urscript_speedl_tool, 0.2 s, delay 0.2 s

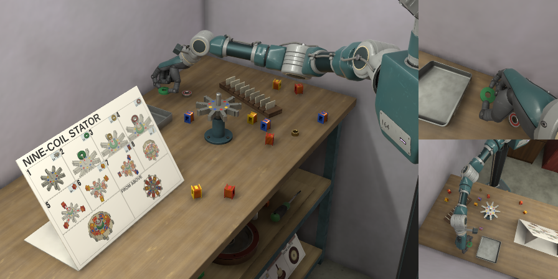R -163 1003 1802, -22 93 -29, -80 0 61, 21, tips 17 22 107, 17 71 108, 6 44 67, -10 41 60, -22 40 55. Base. Camera 1858, -1 55 83, 100 1 0

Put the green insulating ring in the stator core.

speedl(in_tool([0.028, 0.001, -0.076, 0.00, 0.00, 0.00]), a=5)
rq_move(209)
set_thumb([0.000, 0.000, 0.000])
set_index([0.000, 0.000, 0.000])
set_middle([0.000, 0.000, 0.000])
set_ring([0.000, 0.000, 0.000])
set_little([0.000, 0.000, 0.000])
set_base([0.000, 0.000, 0.00])
